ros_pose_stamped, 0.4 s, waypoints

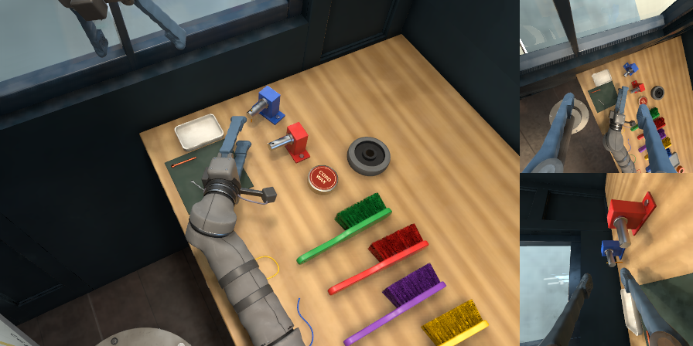R 633 -28 86, 91 35 -20, -12 -24 -96, 56. L 539 101 358, 30 -7 -95, 46 -86 21, 124. Camera 189 -341 851, 43 25 -86, 54 -84 2
right_pose: {position: {x: 0.6329, y: -0.0277, z: 0.0857}, orientation: {x: -0.677, y: 0.376, z: -0.404, w: 0.486}}
right_gripper: {position: 0.0563}
left_pose: {position: {x: 0.5390, y: 0.1010, z: 0.3578}, orientation: {x: 0.955, y: 0.253, z: 0.138, w: 0.074}}
left_gripper: {position: 0.1240}

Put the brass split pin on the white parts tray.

right_pose: {position: {x: 0.7035, y: 0.0033, z: 0.0494}, orientation: {x: -0.671, y: 0.495, z: -0.386, w: 0.394}}
left_pose: {position: {x: 0.5390, y: 0.1009, z: 0.3578}, orientation: {x: 0.955, y: 0.254, z: 0.138, w: 0.075}}
